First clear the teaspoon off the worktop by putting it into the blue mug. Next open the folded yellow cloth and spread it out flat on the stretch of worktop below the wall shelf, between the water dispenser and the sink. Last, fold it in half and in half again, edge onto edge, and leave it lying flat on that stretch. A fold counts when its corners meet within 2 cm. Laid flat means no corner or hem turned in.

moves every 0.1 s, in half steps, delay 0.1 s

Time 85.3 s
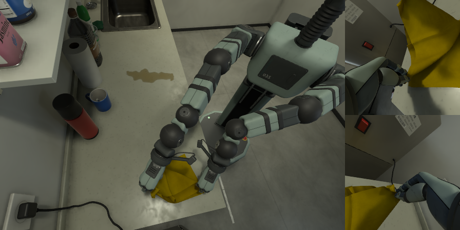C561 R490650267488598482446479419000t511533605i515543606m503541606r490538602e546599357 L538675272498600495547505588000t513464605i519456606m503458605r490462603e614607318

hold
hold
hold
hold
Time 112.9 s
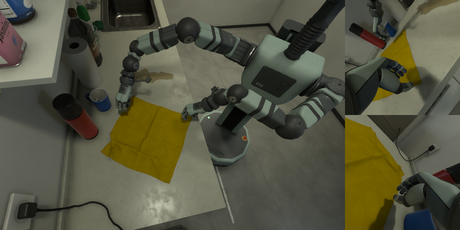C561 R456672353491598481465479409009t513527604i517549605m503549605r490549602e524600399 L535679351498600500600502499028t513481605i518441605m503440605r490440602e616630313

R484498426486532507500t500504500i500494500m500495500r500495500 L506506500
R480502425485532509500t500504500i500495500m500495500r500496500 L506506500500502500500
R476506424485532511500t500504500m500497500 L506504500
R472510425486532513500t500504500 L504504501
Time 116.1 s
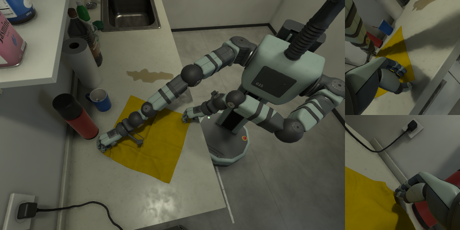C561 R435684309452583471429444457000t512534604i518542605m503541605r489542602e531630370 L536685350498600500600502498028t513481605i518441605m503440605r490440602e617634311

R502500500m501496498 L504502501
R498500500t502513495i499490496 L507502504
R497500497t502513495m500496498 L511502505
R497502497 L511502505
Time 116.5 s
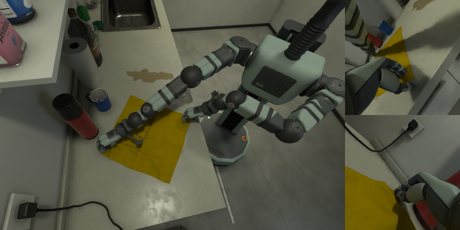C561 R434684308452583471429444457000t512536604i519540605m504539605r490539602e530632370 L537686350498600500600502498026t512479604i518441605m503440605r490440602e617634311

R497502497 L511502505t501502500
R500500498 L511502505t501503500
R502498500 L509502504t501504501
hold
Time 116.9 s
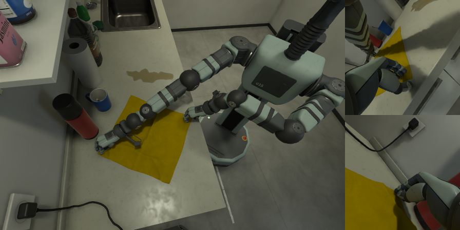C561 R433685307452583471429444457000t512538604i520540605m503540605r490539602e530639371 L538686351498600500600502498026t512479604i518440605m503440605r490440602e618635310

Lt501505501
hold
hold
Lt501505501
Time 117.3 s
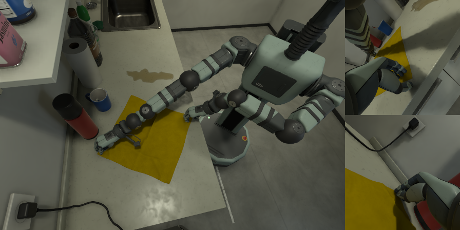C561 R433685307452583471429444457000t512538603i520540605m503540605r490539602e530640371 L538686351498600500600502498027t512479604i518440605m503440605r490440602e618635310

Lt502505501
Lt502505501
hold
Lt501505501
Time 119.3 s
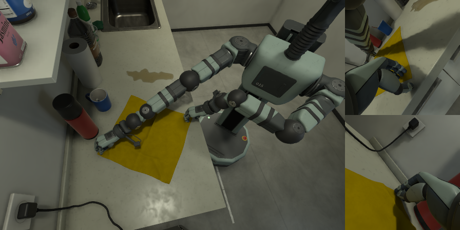C561 R433685307452583471429444457000t512538603i520540605m503540605r490539602e530640371 L539686351498600500600502498030t513483604i518440605m503440605r490440602e618635310

hold
Lt501499501
hold
Lt501498501
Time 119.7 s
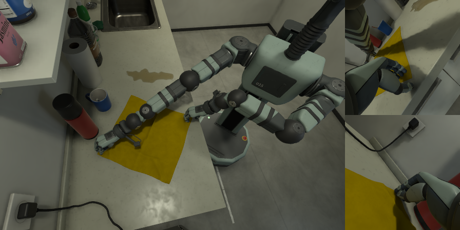C561 R433685307452583471429444457000t512538603i520540605m503540605r490539602e530640371 L539686351498600500600502498029t513482605i518440605m503440605r490440602e618635310

Lt501498500
hold
hold
hold
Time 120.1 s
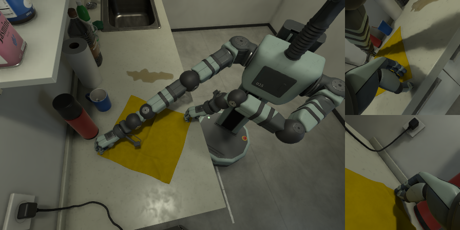C561 R433685307452583471429444457000t512538603i520540605m503540605r490539602e530640371 L539686351498600500600502498029t513482605i518440605m503440605r490440602e618634310

hold
Lt501498499
hold
Lt501497499
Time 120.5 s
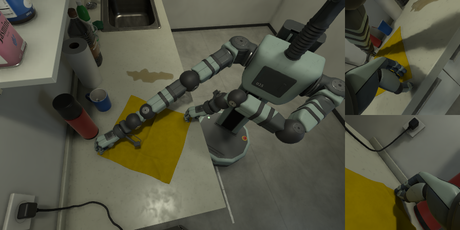C561 R433685307452583471429444457000t512538603i520540605m503540605r490539602e530640371 L539686351499600500600501498029t513482605i518440605m503440605r490440602e618634310

hold
hold
hold
Lt500497500
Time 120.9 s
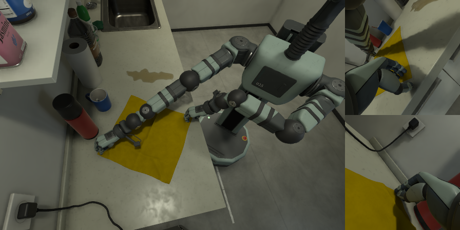C561 R433685307452583471429444457000t512538603i520540605m503540605r490539602e530640371 L539686351498600500600502498028t513481604i518440605m503440605r490440602e618635310

hold
hold
hold
hold
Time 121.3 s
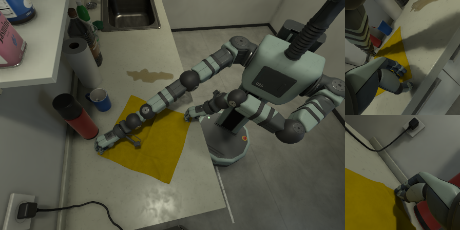C561 R433685307452583471429444457000t512538604i520540605m503540605r490539602e530640371 L539686351498600500600502498028t513481604i518440605m503440605r490440602e618635310

hold
hold
hold
hold
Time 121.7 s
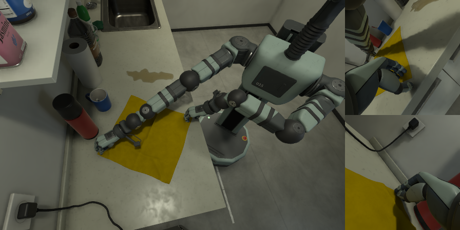C561 R433685307452583471429444457000t512538603i520540605m503540605r490539602e530640371 L539686351498600500600502498028t513481604i518440605m503440605r490440602e618635310

hold
hold
hold
hold
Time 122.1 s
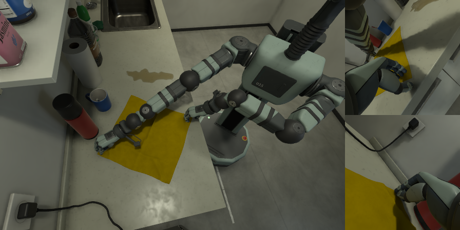C561 R433685307452583471429444457000t512538603i520540605m503540605r490539602e530640371 L539686351498600500600502498028t513481604i518440605m503440605r490440602e618635310

Lt500497500
hold
hold
hold
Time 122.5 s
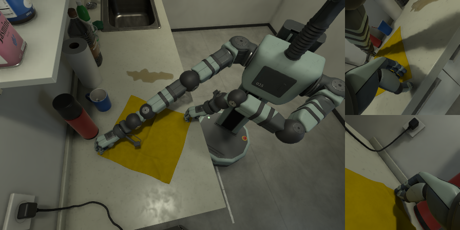C561 R433685307452583471429444457000t512538604i520540605m503540605r490539602e530640371 L539686352498600500600502498028t513481605i518440605m503440605r490440602e618635310

hold
hold
hold
hold
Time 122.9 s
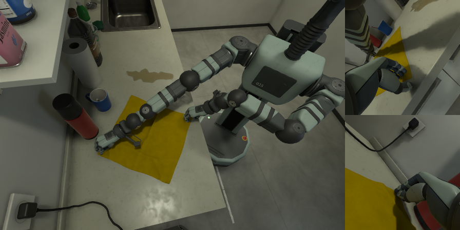C561 R433685307452583471429444457000t512538604i520540605m503540605r490539602e530640371 L539686352499600500600502498028t513481605i518440605m503440605r490440602e618635310

hold
hold
hold
hold
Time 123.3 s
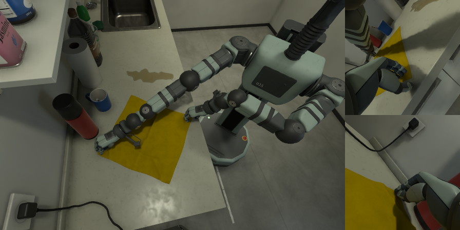C561 R433685307452583471429444457000t512538603i520540605m503540605r490539602e530640371 L539686352499600500600501498028t513481605i518440605m503440605r490440602e618635310

hold
hold
hold
hold
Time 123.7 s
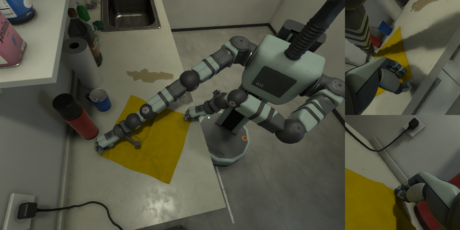C561 R433685307452583471429444457000t512538603i520540605m503540605r490539602e530640371 L539686352499600500600501498028t513481605i518440605m503440605r490440602e618635310

hold
R507496504 L502502500
R509484506t502508496i497494497m500498498r500502500 L502496500
R514470510500498498500t501497499i498504500m500506500r500506500 L500490500
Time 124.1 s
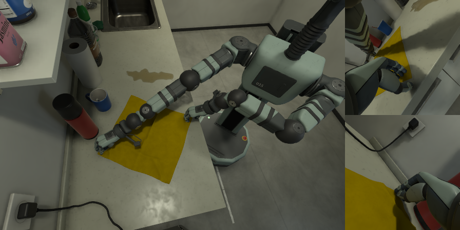C561 R433684307452583471429444457000t512537604i520540605m503540605r490539602e530639371 L539686352499600500600501498028t513481605i518440605m503440605r490440602e618634310

R517462521506492493500t501486501i499515501m499515501r499515501 L498486500500500500500t500499500
R521460532512484486500t501484501i500519501m499517501r499517501 L498486500t500502500
R521464538513480481500i500515500m500513500r500512500 L498488500499500498500
R523466539513480481500i499509499m501508500r501507499 L496490499
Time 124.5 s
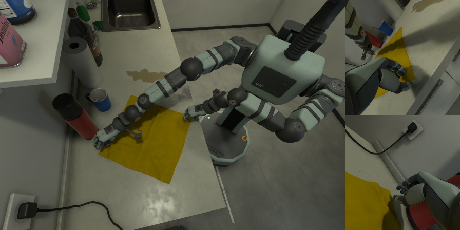C561 R436678312460587472429451449018t512524604i518554606m502554605r489554603e529624372 L538683351499600500600501498027t513480604i518440605m503440605r490440602e617633311

R522470536513482483500r501505499 L494492499
R519474532512484485500 L497492497500498500500
R514484520508490492500i500501500 L500494500
R506492508503496497500
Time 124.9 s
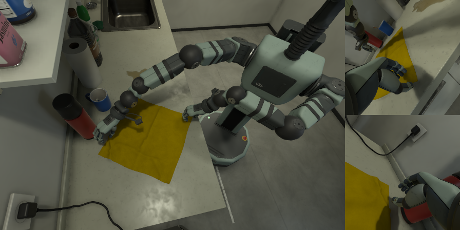C561 R440673319474594476431465437027t513519605i517559605m503560605r490560602e527613378 L536682351500600500600500499028t513481604i518440605m503440605r490440602e616631312

hold
hold
hold
hold
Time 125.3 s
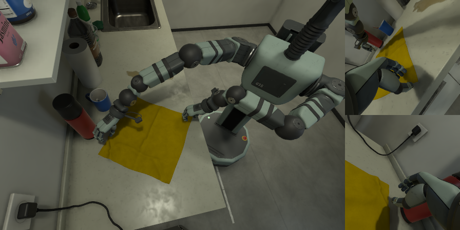C561 R440673319476594476431466436028t512519605i517559605m503560605r490560602e527613379 L536682351500600500600500499028t513481604i518440605m503440605r490440602e616631313

R516496525502490499500
R530494551507480496500
R538492571512472495500 L504498501
R542492581512468493500
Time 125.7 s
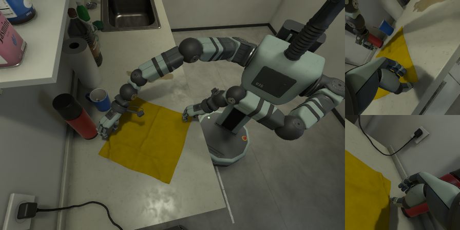C561 R444672326480595478437470428028t512519605i517559605m503560605r490561602e527609382 L536682351500600500600500499028t513481604i518440605m503440605r490440602e616631313

R541496584513466491500
R541498584513466491500
R538504586512466493500
R533506589514466493500
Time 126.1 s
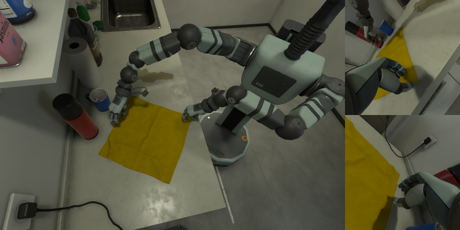C561 R452672344490598483455480413028t512519605i517559605m503560605r490561602e525602393 L536682351500600500600500499028t513481604i518440605m503440605r490440602e616631313

R530512594514466495500
R529516598511466497500
R526522600511466497500
R523522599511466497500
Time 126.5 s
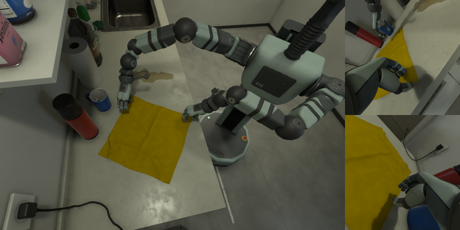C561 R458676364497599490478490403028t512519605i517559605m503560605r490561602e522603404 L536682351500600500600500499028t513481604i518440605m503440605r490440602e616631313

R520522585511470499500
R516516568508478500500
R512508536504488499500
hold
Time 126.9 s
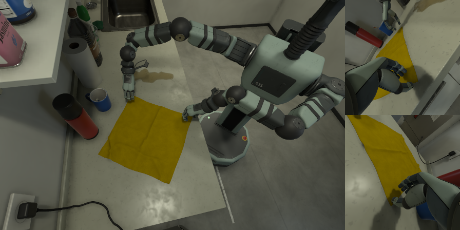C561 R461681381499600497498497400028t512519605i517559605m503560605r490561602e519609414 L536682351500600500600500499028t513481604i518440605m503440605r490440602e616631312

hold
hold
hold
hold
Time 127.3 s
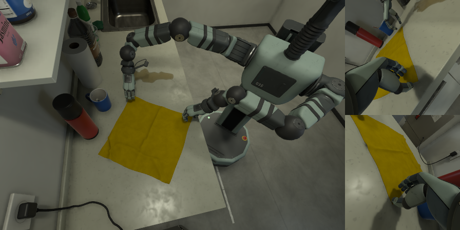C561 R462681381500600497498497400028t512519605i517559605m503560605r490561602e518610415 L536682351500600500600500499028t513481604i518440605m503440605r490440602e616631312

R505506503 L504504501
R507514504 L504512501
R507516504502500500500 L502516500
R506514501 L502514500
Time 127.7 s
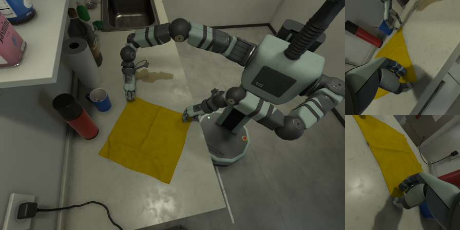C561 R462683382500600497498497400028t512519605i517559605m503560605r490561602e518611415 L536684351500600500600500499028t513481604i518440605m503440605r490440602e616632312

R504508501
hold
L504498501
hold
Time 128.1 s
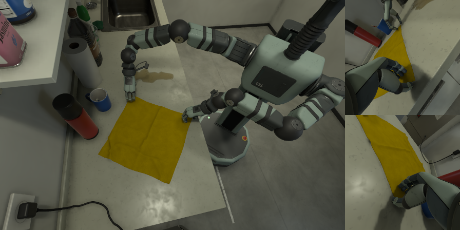C561 R462685382500600498498498400028t512519605i517559605m503560605r490561602e518612414 L536685351500600500600500499028t513481604i518440605m503440605r490440602e616633312

hold
R506500500 L504502501
R506502500 L504504501
R504504501 L502504500
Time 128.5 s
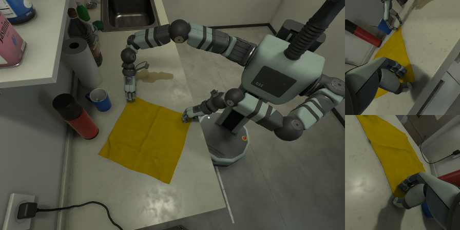C561 R462685382500600498498498400028t512519605i517559605m503560605r490561602e518612414 L536686351500600500600500499028t513481604i518440605m503440605r490440602e616633312

R504504501 L502506499500502500500
R504504501
R504506499t500502500i500499500m500498500r500499500 Lt500498500i500501500m500502500r500501500
Rt500505500i500496500m500495500r500495500 L502506500t500495500i500504500m500505500r500504500
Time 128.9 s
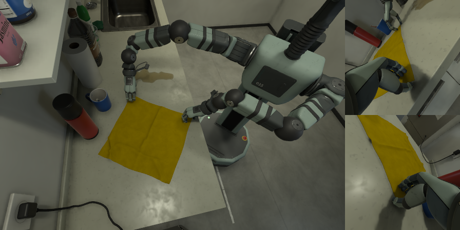C561 R462686382499600498498498400028t512519605i517559605m503560605r490560602e518612414 L536686351500600500600500498028t513481604i518441605m503441605r490440602e617633312

Rm500495500 L498506500m500505500r500504500
R502504500t501506500i500496500m500495500r500495500 L496506499t500495500i500504500m500505500r500504500
Rt501507500i500496500m500494500r500495500 L496506499t500494500i500504500m500505500r500504500
Ri500496500m500495499r500495500 L496506499t500493500i500504500m500505500r500504500
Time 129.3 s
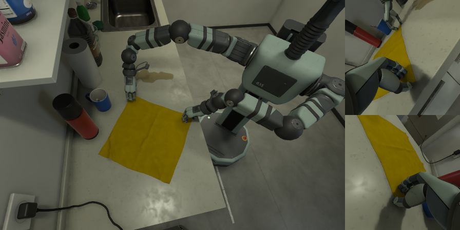C561 R462686382499600498498498400021t512520605i517555605m503554606r490555602e518613414 L536686351500600500600500498022t512480605i518445605m503446605r490445602e616633313

Rt500508499i500496500m500494499r500495500 L496506499t500493499i500504500m500505500r500504500
Rt500509499i500496500m500495500r500495500 L494506499t500491499i500505500m500505500r500504500
Rt500509499i500496500m500496500r500495500 L494506499t500491499i500505500m500505500r500504500
R504504499t500508499i500495500m500496500r500495500 L496504501i500505500m500505500r500505500
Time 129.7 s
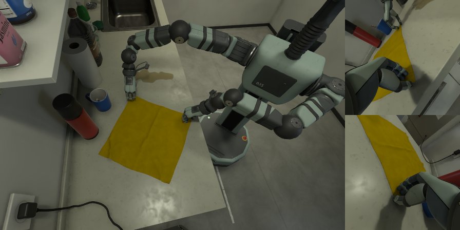C561 R462686382499600498498498400012t512524605i517550605m503547605r490549602e518613414 L535686351501600500600500498012t512476605i518451605m503452605r490450602e616633314

Rt500508499i500495500m500495500r500495500 L496504501t500492499i500505500m500506500r500505500
Rt501508499i500495500r500495500 Lt501493500i500505500m500506500r500505500
Ri500495500m500495500r500495500 Lt501493500i500505500m500506500r500505500
Rt501507499i500495499m500495500r500495500 L502506499t501493500i500506499r500505500
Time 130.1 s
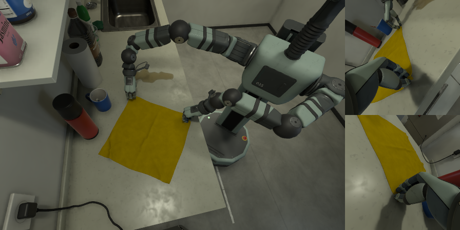C561 R462686382499600498498498400002t512529605i517545606m503543605r490543602e518612414 L534686351500600500600500498001t512471605i518456606m503458606r490455602e615633314

Rt500506500i500494499 Lt501490499i500506498r500505500
Rt500506500 Lt501490497m500503498r500504500
R501504502500500498500t500508499m500499499 Lt501486495i499507497m501505497
Rt500507498m500497499 Lt502481494i498509497m501506497
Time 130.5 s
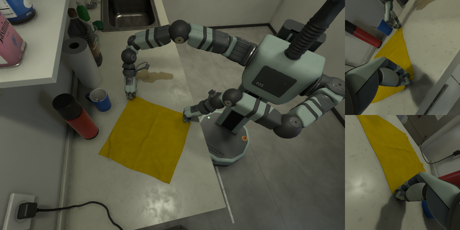C561 R462686382499600498499498400000t512533606i518540605m503540606r490538602e518612414 L534685351500600500600500498000t512470606i518458605m503459606r490461602e615632314

Rt501511496i499496498m500496498 Lt502481494
R503504503500500500500t501515494i499493497m501495497
R503504503t501516494
Rm501495498
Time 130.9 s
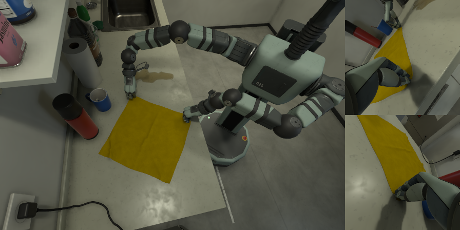C561 R462686382500600498499498400000t512534605i517539604m503539605r490538602e518613414 L533686351500600500600500498000t512468606i517458605m504460606r490462602e615633314

R504500501 L504502499
R502482499 L503486497
R503460495 L501466496
R506448493 L499452498
